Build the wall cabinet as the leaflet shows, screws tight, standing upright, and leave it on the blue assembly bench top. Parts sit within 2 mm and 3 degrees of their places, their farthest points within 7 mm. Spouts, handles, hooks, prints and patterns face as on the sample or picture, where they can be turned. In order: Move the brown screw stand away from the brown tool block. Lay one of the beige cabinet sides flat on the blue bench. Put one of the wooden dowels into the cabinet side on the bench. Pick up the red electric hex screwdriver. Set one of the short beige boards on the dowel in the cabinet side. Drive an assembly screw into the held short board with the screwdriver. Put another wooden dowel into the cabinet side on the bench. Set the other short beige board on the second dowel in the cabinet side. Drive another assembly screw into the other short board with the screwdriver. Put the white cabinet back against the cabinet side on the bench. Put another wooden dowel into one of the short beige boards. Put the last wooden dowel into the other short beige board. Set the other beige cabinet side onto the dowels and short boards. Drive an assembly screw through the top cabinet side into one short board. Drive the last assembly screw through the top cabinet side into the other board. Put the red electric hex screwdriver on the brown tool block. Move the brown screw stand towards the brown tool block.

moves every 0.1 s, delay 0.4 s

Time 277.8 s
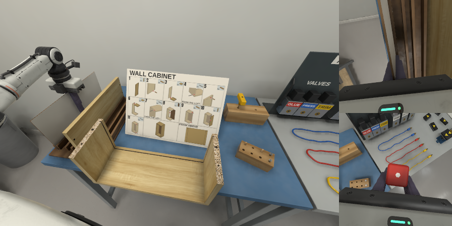C542 R635560292538587532565500424042e633529204 L389612375498600500599502484003e391552300

L501441499e509475509
L509448494501498504500e503481504
Re500501500 L517457490502495508500e495481496
L526466485503493511500e491477491
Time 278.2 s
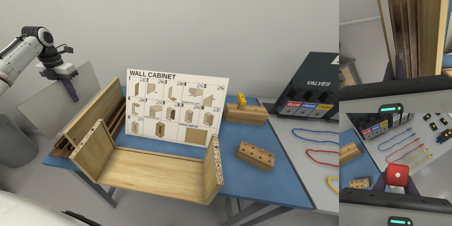C542 R635560292538587532565500424042e633529204 L389593376498600500599502484003e391547302

L535473480504491513500e491471490
L540478476504490513500e496467492
L542478474504489512500e504461495
L544478473504487510500e513458499
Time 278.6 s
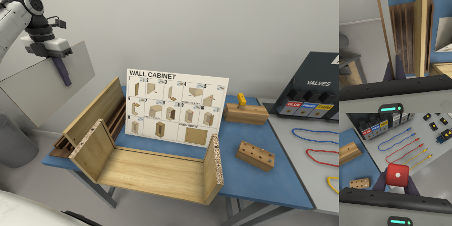C542 R635560292538587532565500424042e633529204 L394572373489599503599511490003e392537304

L546479473505484508500e520458502
L548482472506483506500e524461503
L550486471507481503500e526466503
L552490471507479500500e528469502
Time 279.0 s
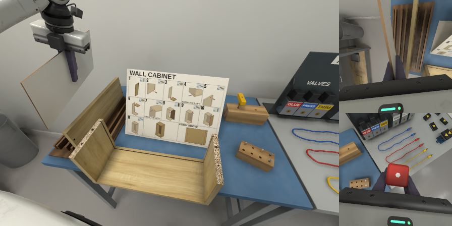C542 R635560292538587532565500424042e633529205 L412561362468594507595532507003e391523300

L554495471507478497500e530466498
L554499471507477494500e527471497
L553502471507476490500e521483499
L553505472506475488500e516491501
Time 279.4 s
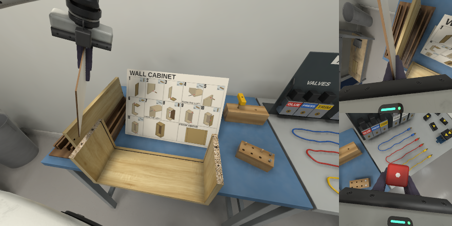C542 R635560292538587532565500424042e633529205 L433554350458591506586537536003e400506301

L552507474505474486500e513493501
L551507475504474485500e509494500
L550507475503474484500e506495499
L548507476503474484500
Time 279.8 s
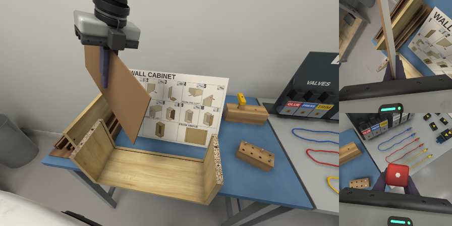C542 R635560292538587532565500424042e633529205 L455554337466594502569524568003e411494300

L545508479502475483500
L536510483501480486500
L521514491500489491500
L510514497
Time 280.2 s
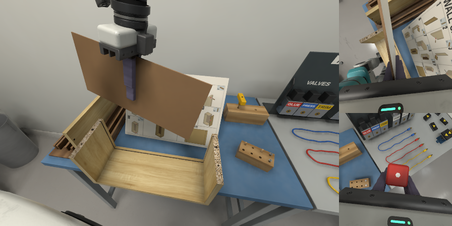C542 R635560292538587532565500424042e633529205 L477557326486599499540507592003e416491300

hold
L501501500
hold
hold
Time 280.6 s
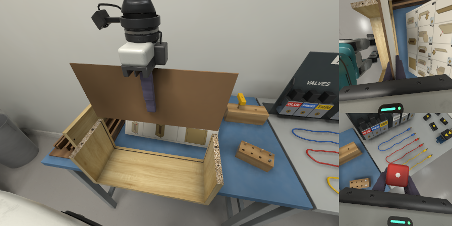C542 R635560292538587532565500424042e633529205 L489563320502600499517500599003e415491300

L500502499
L500505499
L500507499501499499500
L500507499
L500507499e500500500
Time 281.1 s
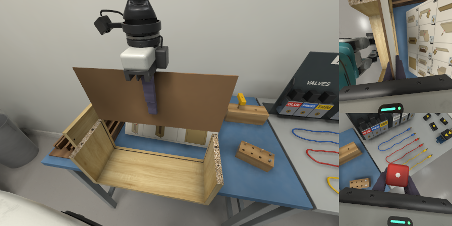C542 R635560292538587532565500424042e633529204 L489564320502600499517500599003e415492300

L500508500
L498505500
L496501501
L497499501
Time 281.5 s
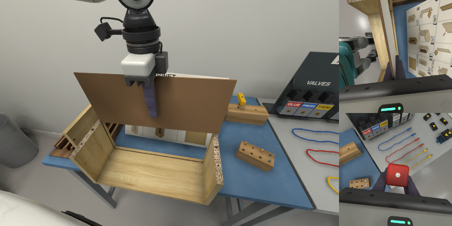C542 R635560292538587532565500424042e633529204 L490567320503600500516499599003e415493301

L498499502
L499500503500501500500
L499501503
L499500502
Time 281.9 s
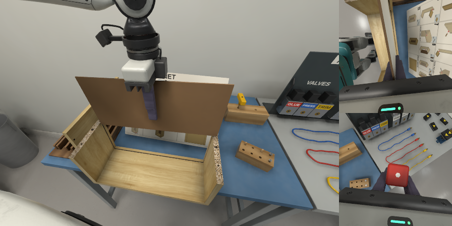C542 R635560292538587532565500424042e633529204 L489569320503600500516499599003e414493301

L500500501500501500500
L498500500
L496500499
L496501498501501501500
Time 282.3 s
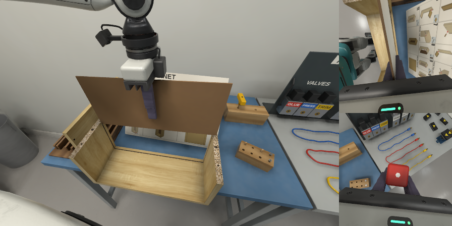C542 R635560292538587532565500424042e633529204 L489569321504600500517500599003e414494301

L498502498501501502500
L500502499
L500501500500500502500
L499501501500499501500
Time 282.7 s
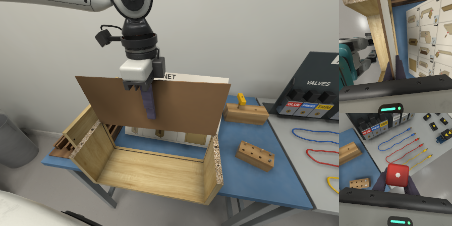C542 R635560292538587532565500424042e633529204 L488569321504600499517500598003e413494301

L500501502
L500501502501498502500
L500500502
L500499502
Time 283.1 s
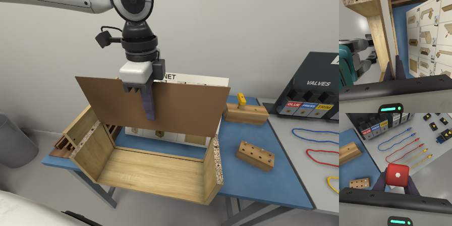C542 R635560292538587532565500424042e633529205 L488570321502600500518500598003e414494301

L499499502500498500500
L500500502
L500501500501500500500
L501502498
